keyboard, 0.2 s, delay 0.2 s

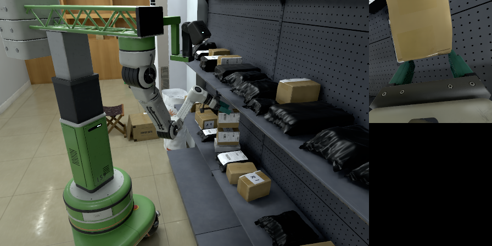R 264 596 1441, 89 45 -2, 3 -1 100, 76. Camera 867, 0 43 90, 100 0 0

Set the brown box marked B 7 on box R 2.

> x5
